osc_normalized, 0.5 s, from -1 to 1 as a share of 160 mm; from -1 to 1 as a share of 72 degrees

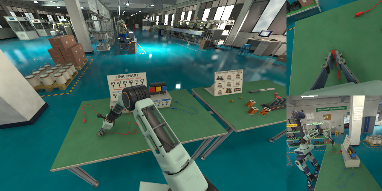R 409 535 24, -16 56 -81, 97 26 0, 12. Base. Camera 6 143 752, 79 7 -61, 9 -100 0

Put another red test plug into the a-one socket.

[0.132, -0.088, 0.256, -0.005, -0.002, -0.145, 1.00, -0.002, -0.001, 0.000]
